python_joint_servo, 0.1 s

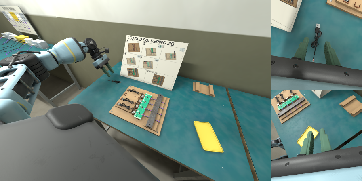R joints 129 60 -86 93 -52 62 -47, 579 -225 218, 20 74 -65, 97 -26 0, 17. L joints 112 72 -81 66 -61 82 -81, 542 519 72, 16 -51 -85, -95 -31 0, 39. Torso joints 327. Base. Head 36 45. Camera 205 48 450, 57 41 -71, 59 -81 0
right.servo_j([2.248, 1.039, -1.507, 1.628, -0.904, 1.082, -0.826])
right.gripper.move(0.017)
left.servo_j([1.955, 1.261, -1.415, 1.151, -1.058, 1.432, -1.420])
left.gripper.move(0.039)
torso.move(0.327)
base.move(0.000, 0.000, 0.000)
head.move(0.631, 0.791)

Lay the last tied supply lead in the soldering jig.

right.servo_j([2.247, 1.039, -1.507, 1.626, -0.904, 1.082, -0.827])
left.servo_j([1.938, 1.251, -1.416, 1.176, -1.060, 1.399, -1.400])
left.gripper.move(0.021)
